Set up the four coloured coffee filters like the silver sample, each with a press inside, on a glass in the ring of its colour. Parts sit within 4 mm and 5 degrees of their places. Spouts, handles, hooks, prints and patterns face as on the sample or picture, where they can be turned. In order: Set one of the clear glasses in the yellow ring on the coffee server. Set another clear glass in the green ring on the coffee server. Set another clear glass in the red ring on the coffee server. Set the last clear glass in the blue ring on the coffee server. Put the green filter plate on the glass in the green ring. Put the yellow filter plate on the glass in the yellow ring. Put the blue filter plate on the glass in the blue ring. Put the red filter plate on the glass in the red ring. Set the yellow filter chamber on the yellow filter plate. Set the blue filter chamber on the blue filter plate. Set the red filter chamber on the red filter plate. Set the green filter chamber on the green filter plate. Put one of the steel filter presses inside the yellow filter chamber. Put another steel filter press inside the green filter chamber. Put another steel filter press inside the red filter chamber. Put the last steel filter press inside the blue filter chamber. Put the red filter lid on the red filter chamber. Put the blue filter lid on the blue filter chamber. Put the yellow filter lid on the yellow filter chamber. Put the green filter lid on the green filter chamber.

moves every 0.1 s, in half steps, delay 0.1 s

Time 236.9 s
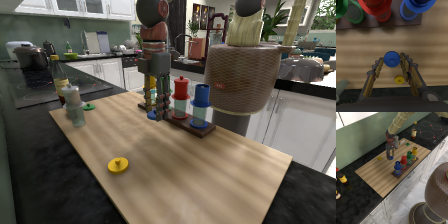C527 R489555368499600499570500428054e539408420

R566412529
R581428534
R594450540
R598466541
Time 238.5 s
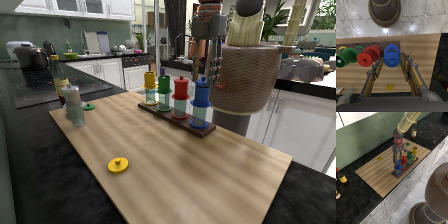C527 R528535383500600500570500428054e565383435

R501502503
R501508503
R501510503
R501510503
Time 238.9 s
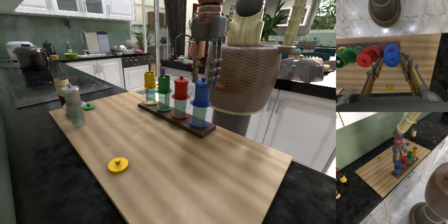C527 R528537383500600500570500428054e565384434

R501506504
R499504504
R499502504
hold
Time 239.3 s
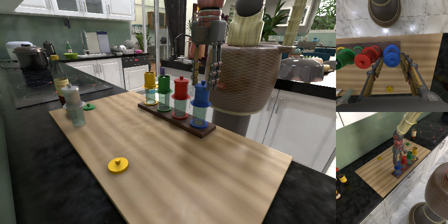C527 R528539383500600500570500428054e564384434

hold
R501500503500500500510
R501498503
hold
R501498504
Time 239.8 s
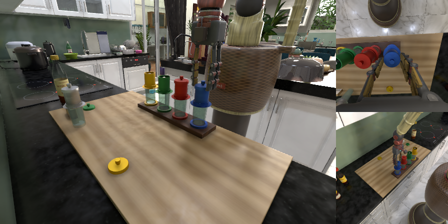C527 R528539383500600500570500428054e564385433

hold
hold
hold
hold
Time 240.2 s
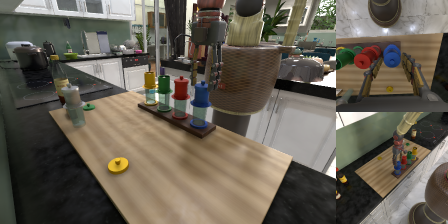C527 R528539383500600500570500428064e564385433

R497482501
R494470498500500500505
R481466487
R462472475
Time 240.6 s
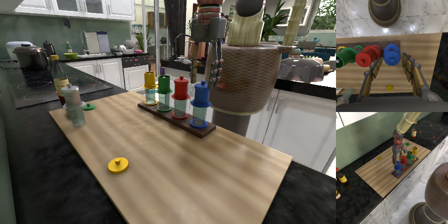C527 R528536382500600500570500428064e565383435

R441492457
R426516445
R421534440
R423540440
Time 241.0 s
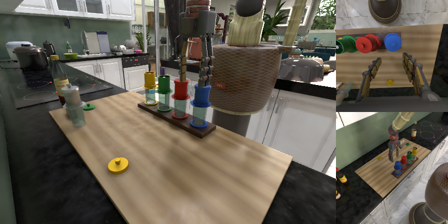C527 R516535373500600501570500428069e558388429

R424544445
R424542445
R426544445
R424544443
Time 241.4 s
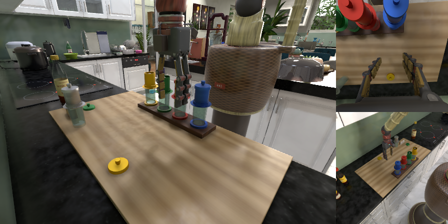C527 R499545360501600501570500428069e546402418

R422546442
R422544442
R424546443
R428548444
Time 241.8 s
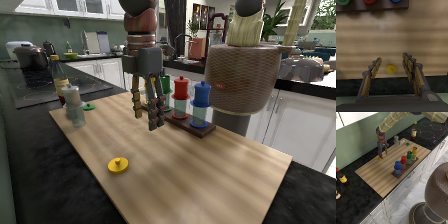C527 R482555347501600501570500428069e535420409

R436552451
R446550461
R464540475
R481528487
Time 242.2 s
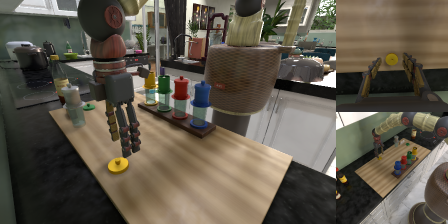C527 R467567335501600502570500428069e527443402

R493514496
R499508502
hold
hold
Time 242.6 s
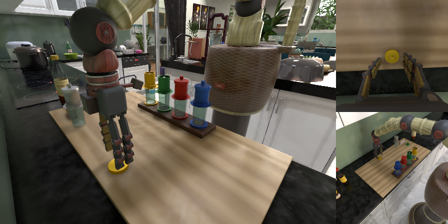C527 R464572333500600501570500428069e526449401

hold
hold
hold
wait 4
R503496505
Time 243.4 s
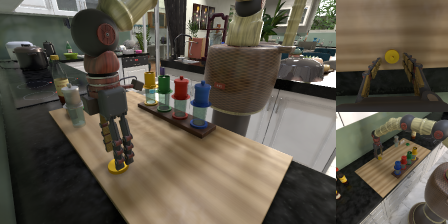C527 R464572333500600501570500428069e526449401

hold
hold
hold
R501504503
R501514503
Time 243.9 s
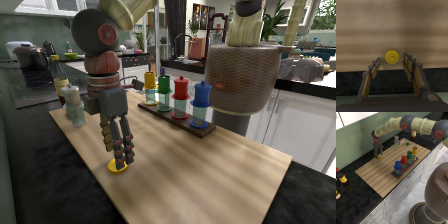C527 R465572333500600501570500428069e526449401

R501520504
R499518504
R501516504
R503512505498500499460
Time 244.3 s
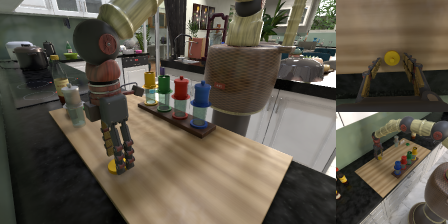C527 R464577333500600501570500428069e526453401

R501506503497500501460
R499502502499500502460
hold
R501496503500500500460
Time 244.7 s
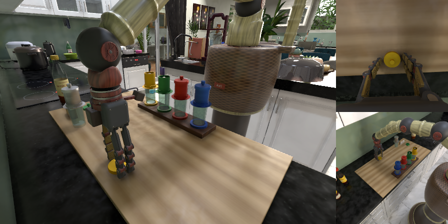C527 R465580333500600500570500428066e525455400

R501496504500500500460
R501496504500500500490
R503496505498500499490
R503496505498500499490
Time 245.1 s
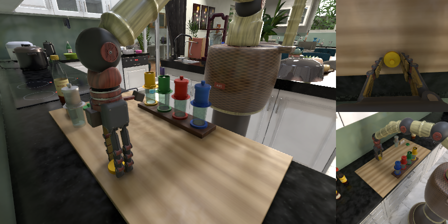C527 R464580333500600500570501428054e525455400

R501496504
hold
hold
hold
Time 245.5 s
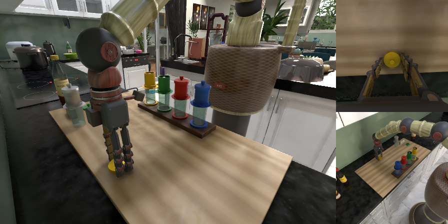C527 R465580333500600500570500428054e525455401

R502486511
R505474523
R506460544500500500500
R509452566
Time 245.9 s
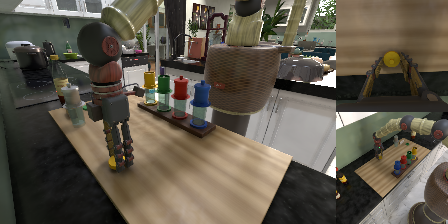C527 R465577336500600500570500428054e526450402

R510446582
R512444590
R512446595
R512446595
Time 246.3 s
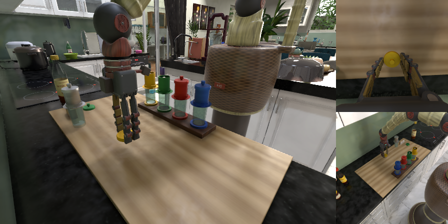C527 R467566354499600499570500428054e526431410

R512448595
R512448595
R514448596
R512448597
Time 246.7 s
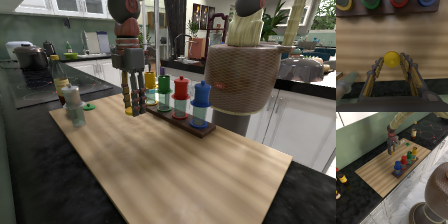C527 R470555374499600499570500428054e529414422

R512446597
R512448595
R512448595
R512448597
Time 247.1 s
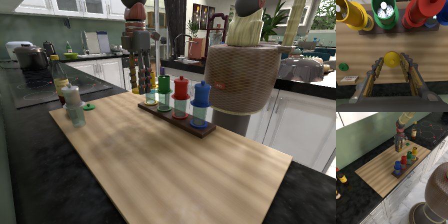C527 R473544394500600499570500428054e533400435

R512448595
R512450595
R514456597
R514462597
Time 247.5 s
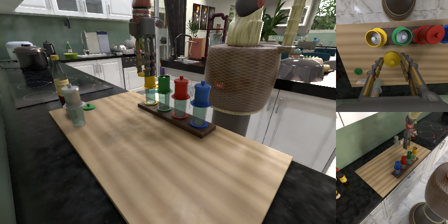C527 R476534415500600499570500428054e539389449

R512478589
R509496573
R505512548
R501520523
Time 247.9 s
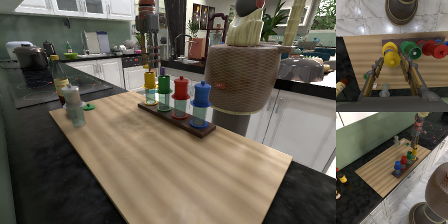C527 R478531433500600499570499428054e543384459

R504518508
R503512503
hold
hold
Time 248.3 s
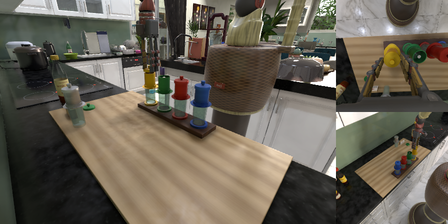C527 R478535434500600500570500428054e541385459

hold
hold
R503498499
R503498497
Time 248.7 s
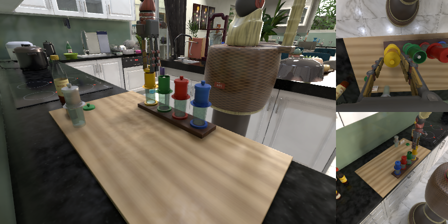C527 R478535434500600500570500428054e541385459

R503498497
hold
hold
hold
R502502501
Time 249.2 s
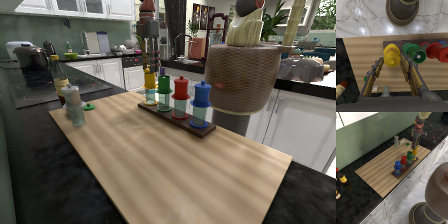C527 R478535434500600500570500428054e541385459

R501508503
R501510503
R502510501
R502506501
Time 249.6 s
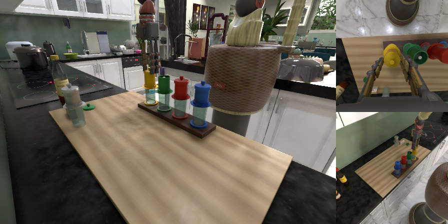C527 R478537434500600500570500428054e540386459

R502504501
R502502501
hold
hold
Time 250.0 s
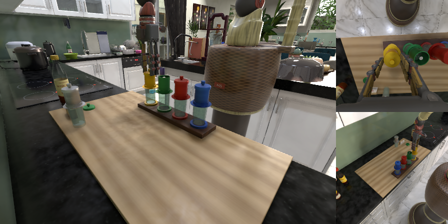C527 R478539434500600500570500428054e539387458

R504500501500500500510
R504498501
hold
hold
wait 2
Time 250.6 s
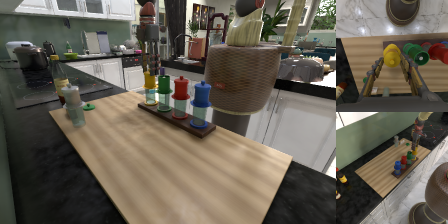C527 R478539434500600500570500428055e539387458

hold
R502496501
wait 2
R500484500500500500505
R494470498
